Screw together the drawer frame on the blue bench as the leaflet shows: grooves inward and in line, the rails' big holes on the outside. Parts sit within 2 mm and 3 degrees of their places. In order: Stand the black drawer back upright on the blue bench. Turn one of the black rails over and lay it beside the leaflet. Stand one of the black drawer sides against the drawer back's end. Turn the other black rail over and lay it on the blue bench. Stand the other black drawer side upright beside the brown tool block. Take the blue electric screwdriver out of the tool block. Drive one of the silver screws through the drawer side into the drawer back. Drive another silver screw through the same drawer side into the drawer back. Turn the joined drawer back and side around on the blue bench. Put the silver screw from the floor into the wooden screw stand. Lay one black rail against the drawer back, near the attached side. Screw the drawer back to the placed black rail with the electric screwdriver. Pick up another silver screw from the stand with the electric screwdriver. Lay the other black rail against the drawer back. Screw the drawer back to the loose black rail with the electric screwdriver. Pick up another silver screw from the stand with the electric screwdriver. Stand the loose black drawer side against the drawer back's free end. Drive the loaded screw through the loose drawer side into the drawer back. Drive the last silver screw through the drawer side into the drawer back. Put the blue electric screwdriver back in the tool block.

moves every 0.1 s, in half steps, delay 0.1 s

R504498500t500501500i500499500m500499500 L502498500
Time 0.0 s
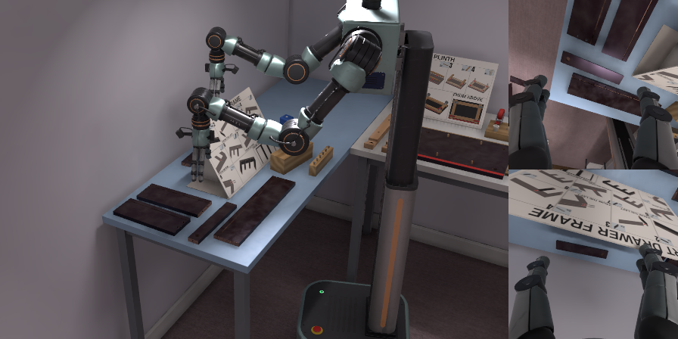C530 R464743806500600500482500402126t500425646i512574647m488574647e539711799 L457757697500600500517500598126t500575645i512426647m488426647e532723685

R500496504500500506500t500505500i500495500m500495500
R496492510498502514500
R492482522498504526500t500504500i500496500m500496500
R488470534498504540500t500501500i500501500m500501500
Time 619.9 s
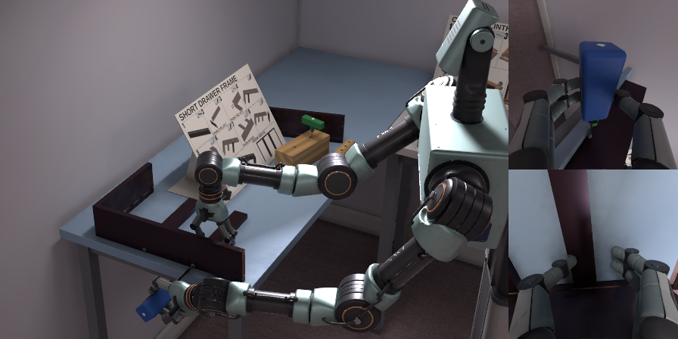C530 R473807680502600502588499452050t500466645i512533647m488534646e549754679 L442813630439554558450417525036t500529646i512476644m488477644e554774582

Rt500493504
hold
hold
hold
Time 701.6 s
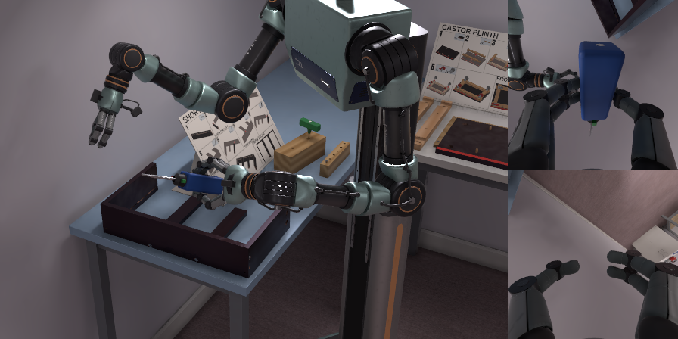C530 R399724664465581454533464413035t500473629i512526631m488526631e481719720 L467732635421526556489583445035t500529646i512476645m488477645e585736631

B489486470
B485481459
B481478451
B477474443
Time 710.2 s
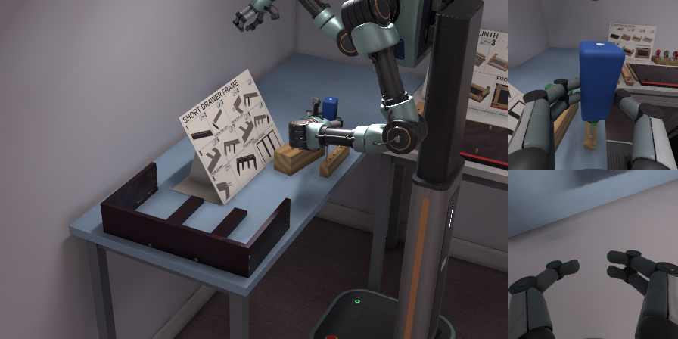C530 R489724870442581501449464422035t500473629i512526631m488526631e581719837 L557763781542522588590499457035t500529646i512477645m488477644e598728691

hold
hold
hold
hold
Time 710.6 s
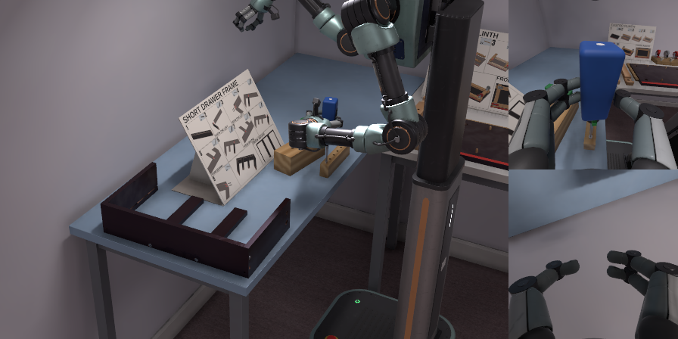C530 R489724870442581501449464422035t500473629i512526631m488526631e581719837 L557763781542522588590499457035t500529646i512477645m488477644e598728691

hold
hold
hold
hold
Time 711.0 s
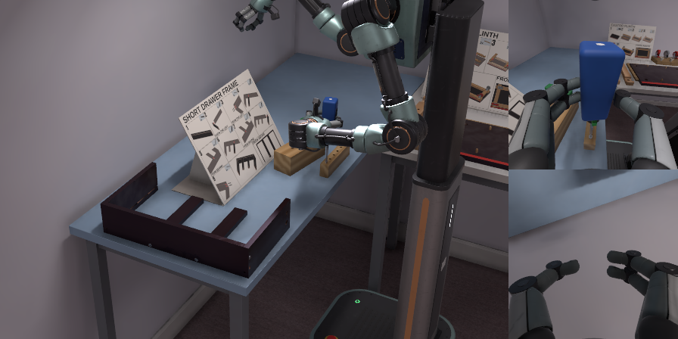C530 R489723870442581501449464422035t500473629i512526631m488526631e581719837 L557763781542522588590499457035t500529646i512477645m488477644e598728691

hold
hold
hold
hold
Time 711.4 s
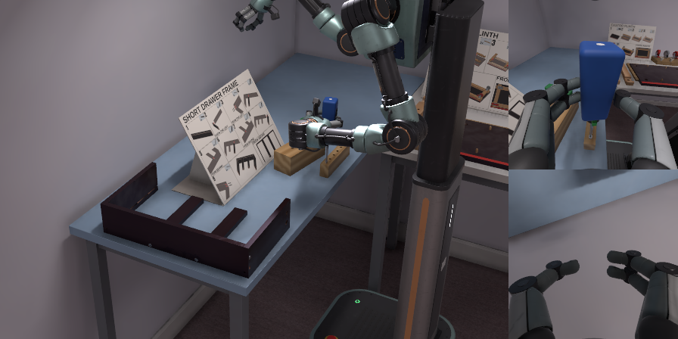C530 R489723870442581501449464422035t500473629i512526631m488526631e581719837 L557763781542522588590499457035t500529646i512477645m488477644e598728691

hold
hold
hold
hold
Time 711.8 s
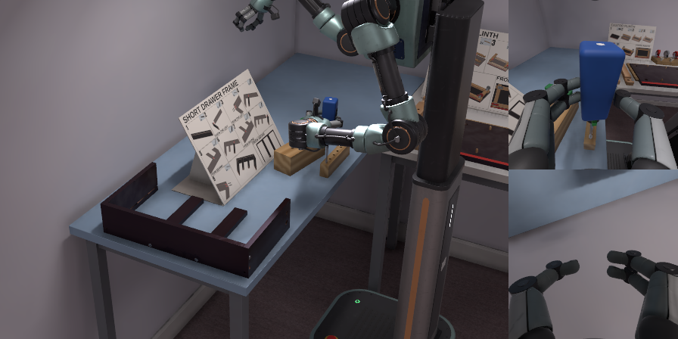C530 R489723870442581501449464422035t500473629i512526631m488526631e581719837 L557763781542522588590499457035t500529646i512477645m488477644e598728691

hold
hold
hold
hold
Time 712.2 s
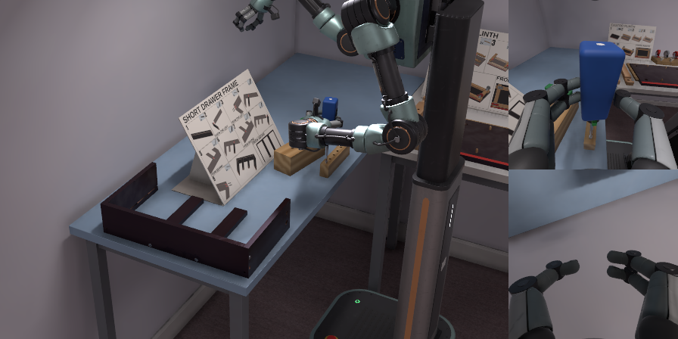C530 R489723870442581501449464422035t500473629i512526631m488526631e581719837 L557763781542522588590499457035t500529646i512477645m488477644e598728691

hold
hold
hold
hold
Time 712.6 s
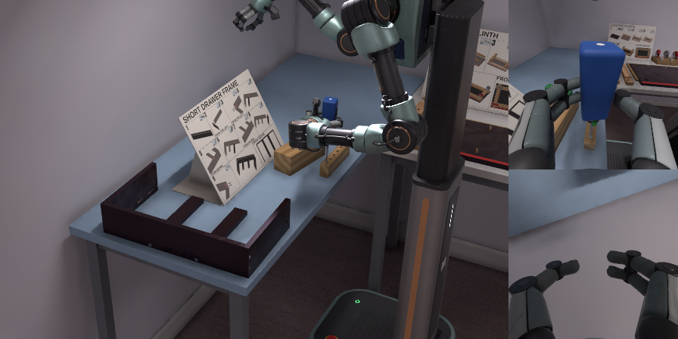C530 R489723870442581501449464422035t500473629i512526631m488526631e581719837 L557763781542522588590499457035t500529646i512477645m488477644e598728691

hold
hold
hold
hold
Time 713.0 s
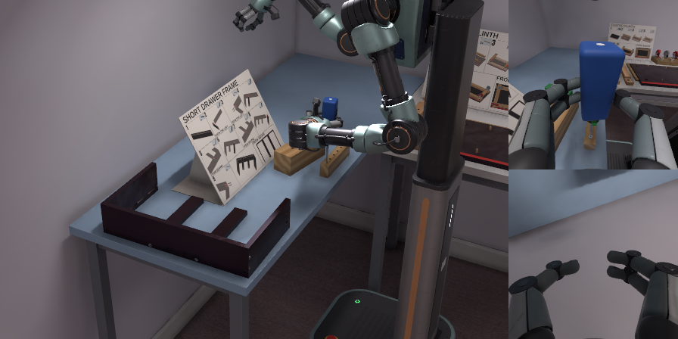C530 R489723870442581501449464422035t500473629i512526631m488526631e581719837 L557763781542522588590499457035t500529646i512477645m488477644e598728691

hold
hold
hold
hold
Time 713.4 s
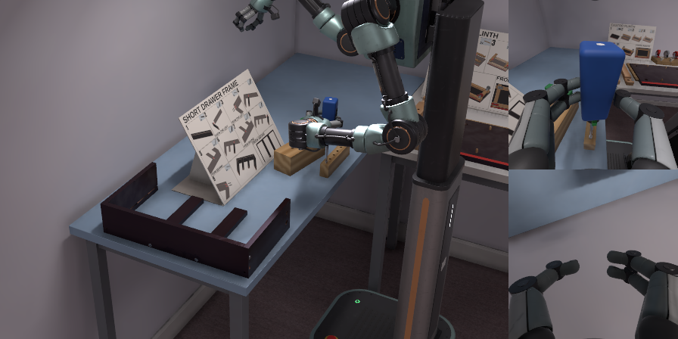C530 R489723870442581501449464422035t500473629i512526631m488526631e581719837 L557763781542522588590499457035t500529646i512477645m488477644e598728691

hold
hold
hold
hold
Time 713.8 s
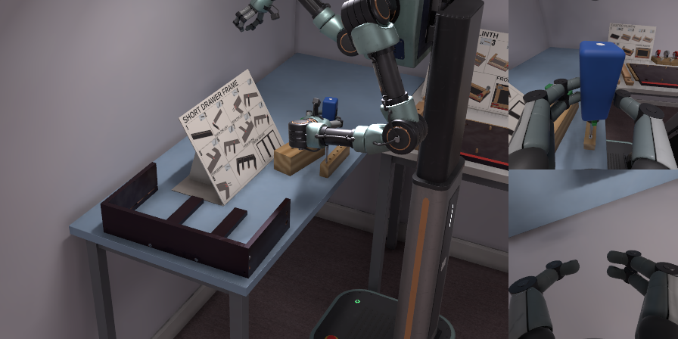C530 R489723870442581501449464422035t500473629i512526631m488526631e581719837 L557763781542522588590499457035t500529646i512477645m488477644e598728691

hold
hold
hold
hold
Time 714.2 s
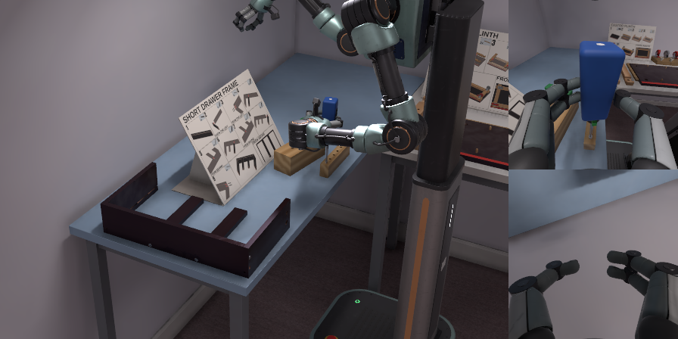C530 R489723870442581501449464422035t500473629i512526631m488526631e581719837 L557763781542522588590499457035t500529646i512477645m488477644e598728691

hold
hold
hold
hold
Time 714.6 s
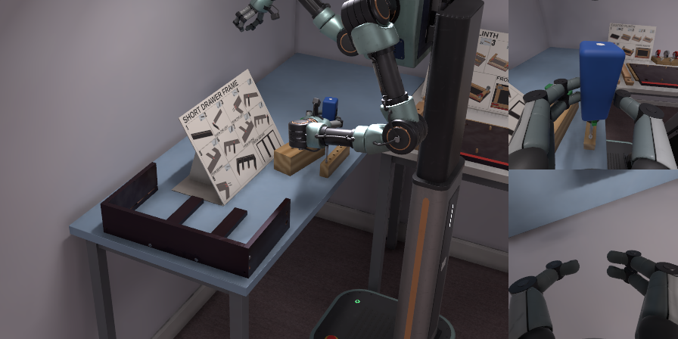C530 R489723870442581501449464422035t500473629i512526631m488526631e581719837 L557763781542522588590499457035t500529646i512477645m488477644e598728691

hold
hold
hold
L502504498
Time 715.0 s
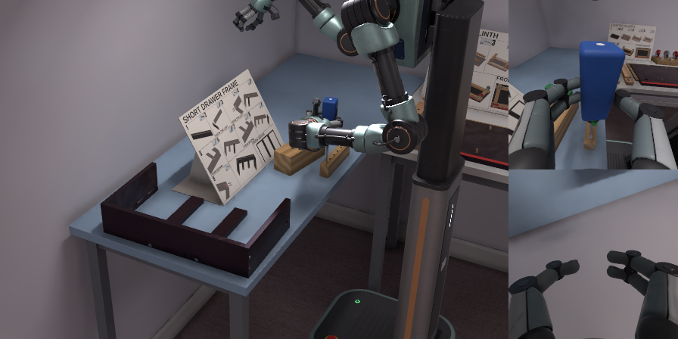C530 R489723870442581501449464422035t500473629i512526631m488526631e581719837 L557763781542522588590499457035t500529646i512477645m488477644e598728691

L502500498
L502490498
L504480498
L504464498
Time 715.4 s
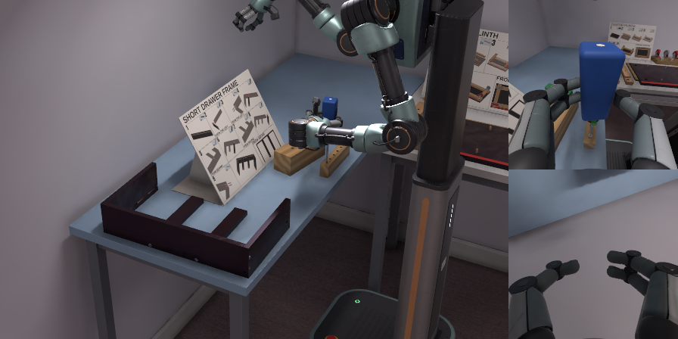C530 R489724870442581501449464422035t500473629i512526631m488526631e581719837 L556762781542523588590499457035t500529646i512477645m488477644e598728691

L502456498
L498448502
L492446506502500502500
L480446510502496502500
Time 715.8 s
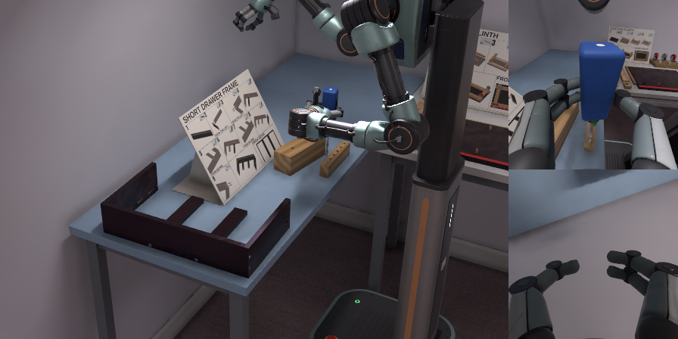C530 R489723870442581501449464422035t500473629i512526631m488526631e581719837 L556753781542523588590499457035t500529646i512477645m488477644e599727689

L468448516500494504500
L454450522500492504500
L446454528502490506500
L436452532502488506500
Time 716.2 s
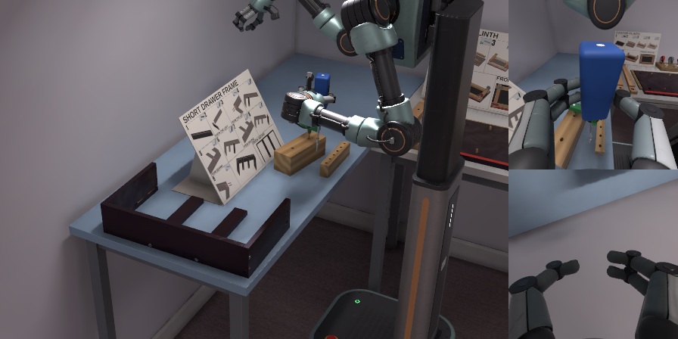C530 R489723870442581501449464422035t500473629i512526631m488526631e581719837 L548742785537524590592501461035t500529646i512477645m488477644e595729690

L434454532502486506500
L434450532504486508500
L436446530506486508500
L438442528506486506500
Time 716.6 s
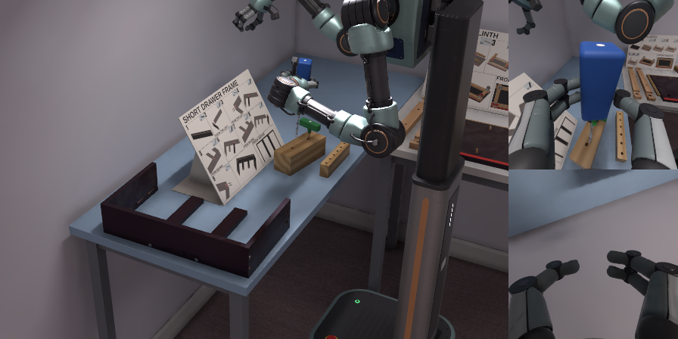C530 R489724870442581501449464422035t500473629i512526631m488526631e581719837 L534733792528523593595507470035t500529646i512477645m488477644e585733694

L440440526506486506500
L444436526506486506500
L446432524508486506500
L450430522508486504500
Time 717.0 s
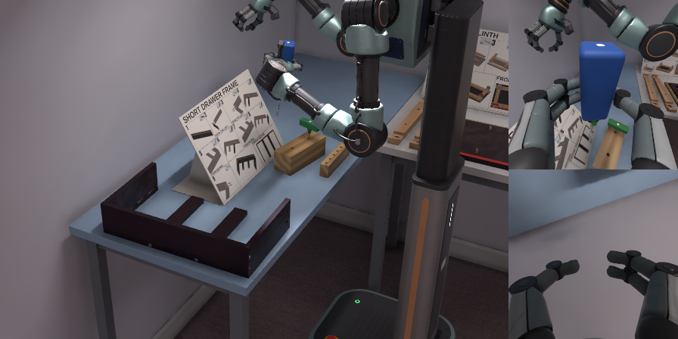C530 R489724870442581501449464422035t500473629i512526631m488526631e581719837 L520720798518520596597512480035t500529646i512477645m488477644e574735700

L452428520510486504500
L454424518510486504500
L456424516510488504500
L460422514512488504500
